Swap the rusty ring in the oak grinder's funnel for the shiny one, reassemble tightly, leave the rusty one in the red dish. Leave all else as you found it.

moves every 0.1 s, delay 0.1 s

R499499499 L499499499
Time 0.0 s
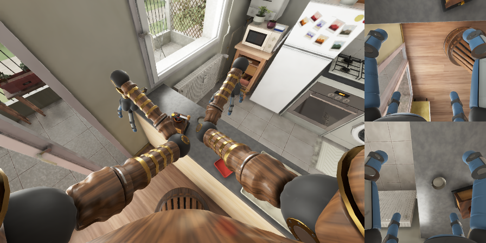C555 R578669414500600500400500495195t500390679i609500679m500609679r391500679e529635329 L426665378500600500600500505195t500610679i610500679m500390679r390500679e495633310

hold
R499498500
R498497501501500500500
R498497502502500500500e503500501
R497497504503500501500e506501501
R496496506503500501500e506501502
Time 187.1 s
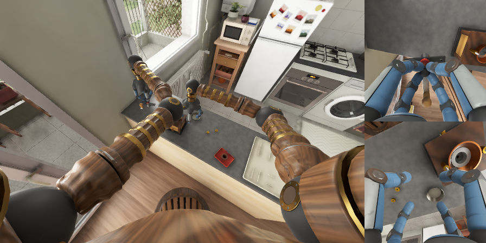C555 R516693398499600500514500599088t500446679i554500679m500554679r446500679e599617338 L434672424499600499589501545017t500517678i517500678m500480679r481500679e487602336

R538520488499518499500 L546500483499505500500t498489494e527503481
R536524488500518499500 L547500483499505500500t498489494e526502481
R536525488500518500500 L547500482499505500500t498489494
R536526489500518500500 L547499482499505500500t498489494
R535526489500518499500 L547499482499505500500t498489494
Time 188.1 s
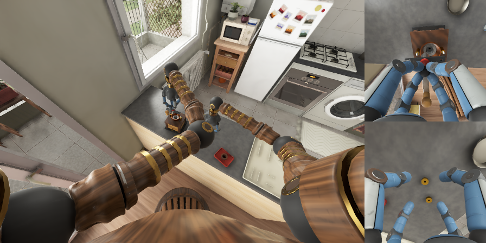C555 R552717388500600499569501572088t500446679i554500679m500554679r446500679e619635309 L483674408497600497596503528017t500517678i517500678m500480679r481500679e516607311

L507499496499501500500t498489494
L502498498t498489494
Lt498489494
R499499498 Lt498489494
Lt498489494
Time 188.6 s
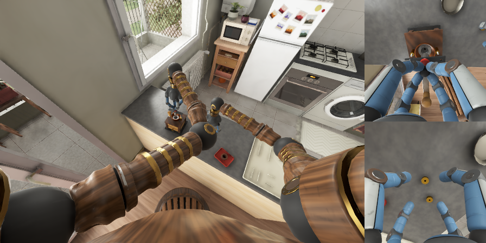C555 R553718388500600500570500572088t500446679i554500679m500554679r446500679e620636308 L487674407497600496596504526017t500517678i517500678m500480679r481500679e518606309

Lt498489494
L499498498t498489494
R498498499 Lt498489494
L498498499t498489494
Lt498489494
R499499499 Lt498489494
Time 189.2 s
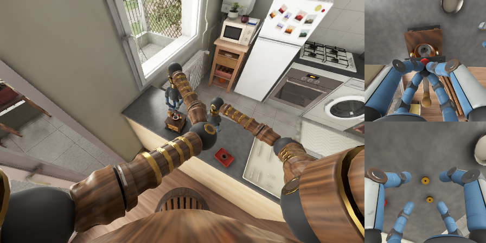C555 R553718388500600500570501572088t500446679i554500679m500554679r446500679e620636308 L487674407497600496596504526017t500517678i517500678m500480679r481500679e518606309

Lt498489494
Lt498489494
Rt500494502i510500502m500506502r490500502 Lt498489494
Rt500478505i532500505m500522504r469500504 Lt498489494
Rt500461503i561500496m500541502r435500494 Lt498489494
Rt500454498i571500483m500547498r425500480 Lt498489494
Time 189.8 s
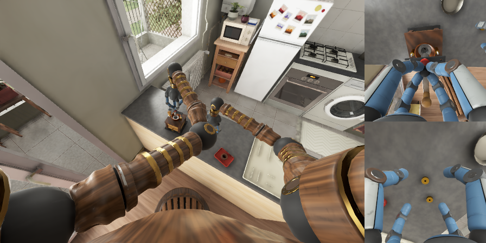C555 R553718388500600500570501572132t500424684i586500684m500575683r414500683e620636308 L487674407497600496596504526017t500517678i517500678m500480679r481500679e518606309

Rt500470496m500535496r441500475 Lt498489494
Rt500481496m500518496r470500482 Lt498489494
Ri515500489r487500490 Lt498489494
Ri511500491r495500496 Lt498489494
Rt500503500m500499500 Lt498489494
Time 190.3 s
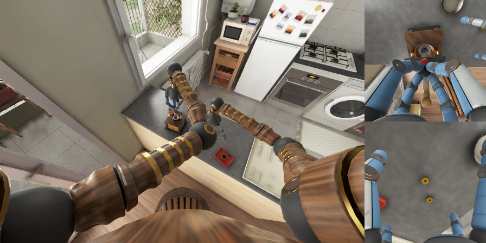C555 R553718388500600500570501572195t500389679i640500662m500609679r355500659e620636308 L487674407497600496596504526017t500517678i517500678m500480679r481500679e518606309

Rt500514500m500494500 L498504498t498489494
Rm500488500 L497511499t498489494
Rt500510500m500489500 L497515499t498489494
Rt500506500m500489500 L498515499t498489494
Rt500505500m500489500 L499510498t498489494
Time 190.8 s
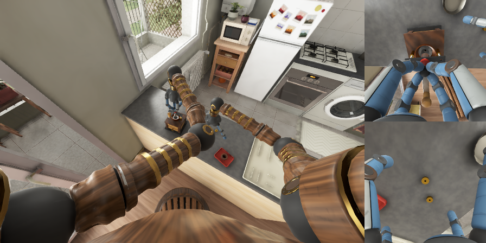C555 R553718388500600500570500572174t500403679i644500660m500597679r354500657e620636308 L486679407497600496596504526017t500517678i517500678m500480679r481500679e517608309

Rt500505500m500489500 Lt498489494
Rt500506500m500489500 Lt498489494
Rt500507500m500489500 Lt498489494
Rt500508500m500489500 Lt498489494
Rt500508500m500489500 Lt498489494
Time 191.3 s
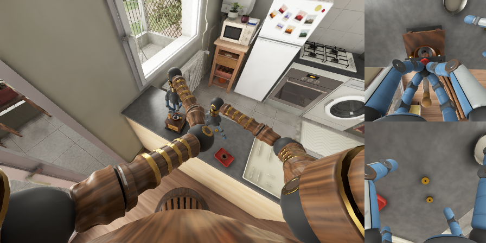C555 R553718388500600500570500572144t500415679i644500660m500578679r354500657e620636308 L486681407497600496596504526017t500517678i517500678m500480679r481500679e516610309

Rt500508500m500489500 Lt498489494
Rt500508500m500488500 Lt498489494
Rt500508500m500488500 L499500499t498489494
Rt500508500m500488500 L499502499t498489494
Rt500508500m500488500 L499503498t498489494
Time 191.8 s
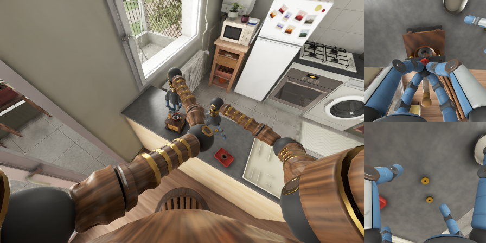C555 R553718388500600500570501572117t500426679i644500660m500563679r354500657e620636308 L486682407497600496596504526017t500517678i517500678m500480679r481500679e516610309

Rt500511500m500487500 L499503498t498489494
Rt500512500m500487500 L499503499t498489494
Rt500512500m500487500 L498504499t498489494
Rt500513499m500487499 L498505498t498489494
Rt500513499m500487499 L499506498t498489494
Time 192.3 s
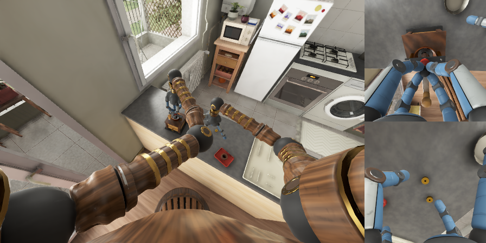C555 R553718388500600500570501572081t500443679i644500660m500544679r354500657e620636308 L486684407497600496596504526017t500517678i517500678m500480679r481500679e515611308

Rt500513500m500487500 L499505499t498489494
Rt500512500m500489500 L498504499t498489494
Rt500512500m500495500 L498503499t498489494
Rt500512500m500496500 L499503498t498489494
Rt500512500 Lt498489494
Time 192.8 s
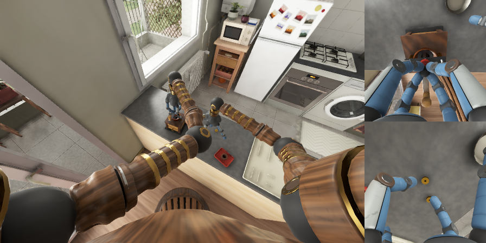C555 R553718388500600500570500572046t500464679i644500660m500529679r354500657e620636308 L486688407497600496596504526017t500517678i517500678m500480679r481500679e515613308

Rt500501499i501500498m500493498r502500501 Lt498489494
Rt500499500i502500498m500499500r501500500 Lt498489494
Rt500501500m500499500 Lt498489494
Rt500507499i503500497m500496498r501500501 Lt498489494
Rt500509497i499500501m500491496r503500503 L500500498t498489494
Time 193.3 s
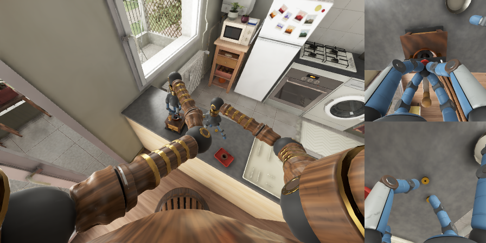C555 R553718388500600500570501572033t500472679i642500661m500525678r355500658e620636308 L486688407497600496596504526017t500517678i517500678m500480679r481500679e515613308

Rt500502500i504500496m500502500r499500500 L501501497t498489494
Ri505500496m500505502 L501501497t498489494
Rr498500498 L500501498t498489494
Ri505500496 L498501499t498489493
Ri502500498 L496500500t498489493
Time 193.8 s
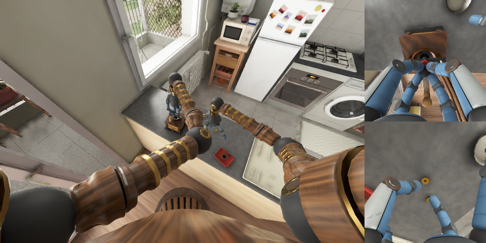C555 R553718388500600500570500572032t500474678i645500659m500526678r355500658e620636308 L487689407497600496596504526017t500517678i517500678m500480679r481501679e515614308

L496500500t498489494e497497506
Ri501500499 Lt498489494e498497505
L499500499t498489494
L501500499t498489494
L501501499t498489494
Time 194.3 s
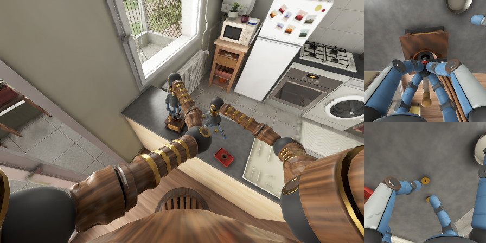C555 R553717388500600500570501572033t500474679i644500659m500526679r354500657e620636308 L486690407497600496596504526017t500517678i517500678m500480679r481501679e514613308

Lt498489494
L499500498t498489494
L498500496t498489494
L498500495t498489494
L498500497t498489494
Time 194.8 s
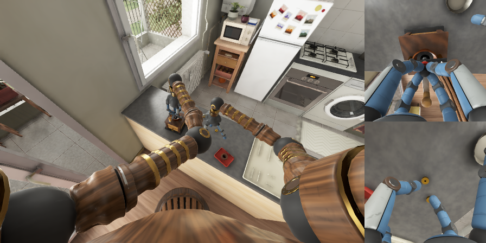C555 R553718388500600500570501572033t500474679i645500659m500526679r354500657e620636308 L486691407497600496596504526017t500517678i517500678m500480679r481501679e514614308

L499501499t498489494
Lt498489494
L499500500t498489494
Lt498489494
Lt498489494
